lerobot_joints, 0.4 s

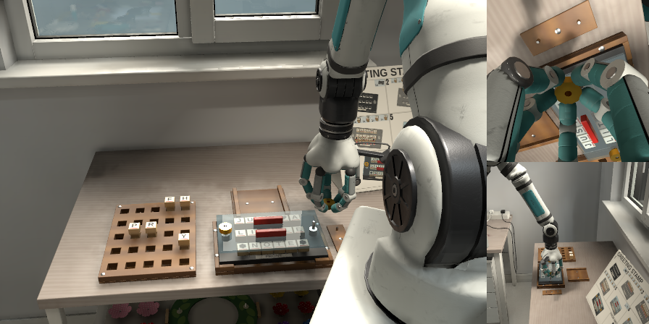R joints 64 33 118 0 28 -104, 259 -409 836, 0 0 -100, 76 65 0, 22, tips 0 -19 146, 18 -6 146, 11 15 146, -12 16 146, -18 -5 146. Torso joints 682. Base. Camera 100 367 1350, 35 -80 -48, -92 -40 -1
{"j1.pos": 64.1, "j2.pos": 33.0, "j3.pos": 118.3, "j4.pos": 0.0, "j5.pos": 28.4, "j6.pos": -104.4, "grip.pos": 14, "thumb_x.pos": 0.0, "thumb_y.pos": -18.6, "thumb_z.pos": 145.9, "index_x.pos": 18.0, "index_y.pos": -5.8, "index_z.pos": 146.4, "middle_x.pos": 11.2, "middle_y.pos": 15.4, "middle_z.pos": 145.7, "ring_x.pos": -11.6, "ring_y.pos": 15.8, "ring_z.pos": 145.8, "little_x.pos": -17.6, "little_y.pos": -5.4, "little_z.pos": 145.9, "t1.pos": 682.2, "forward.pos": 0.0, "left.pos": 0.0, "turn_left.pos": 0.0}

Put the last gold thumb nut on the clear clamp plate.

{"j1.pos": 60.8, "j2.pos": 33.6, "j3.pos": 119.1, "j4.pos": 0.2, "j5.pos": 27.5, "j6.pos": -112.4, "grip.pos": 4, "thumb_x.pos": 0.0, "thumb_y.pos": -16.8, "thumb_z.pos": 145.0, "index_x.pos": 13.3, "index_y.pos": -4.0, "index_z.pos": 143.6, "middle_x.pos": 10.1, "middle_y.pos": 13.2, "middle_z.pos": 144.8, "ring_x.pos": -9.5, "ring_y.pos": 13.0, "ring_z.pos": 144.2, "little_x.pos": -14.4, "little_y.pos": -4.4, "little_z.pos": 145.2, "t1.pos": 682.2, "forward.pos": 0.1, "left.pos": 0.0, "turn_left.pos": 0.0}
